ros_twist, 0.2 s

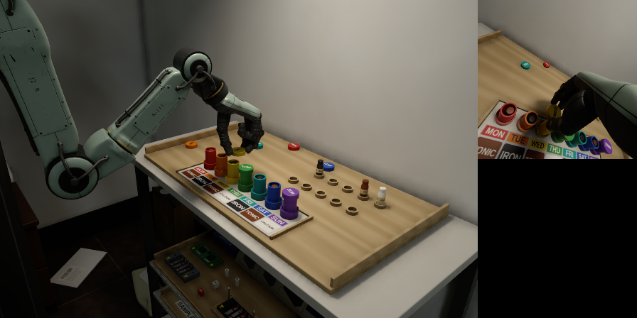R 474 232 109, 1 1 -100, 88 48 1, 30, tips 19 30 149, 32 79 151, 8 80 150, -13 50 70. Base. Camera 485 -733 528, -1 90 -43, 100 1 0

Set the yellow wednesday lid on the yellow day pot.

twist: {linear: {x: -0.038, y: -0.069, z: -0.009}, angular: {x: 0.00, y: 0.00, z: 0.00}}
gripper: {position: 0.015}
thumb: {thumb_x: 0.000, thumb_y: 0.000, thumb_z: 0.000}
index: {index_x: 0.000, index_y: 0.000, index_z: 0.000}
middle: {middle_x: 0.000, middle_y: 0.000, middle_z: 0.000}
ring: {ring_x: 0.000, ring_y: 0.004, ring_z: -0.010}
cmd_vel: {linear: {x: 0.000, y: 0.000}, angular: {z: 0.00}}
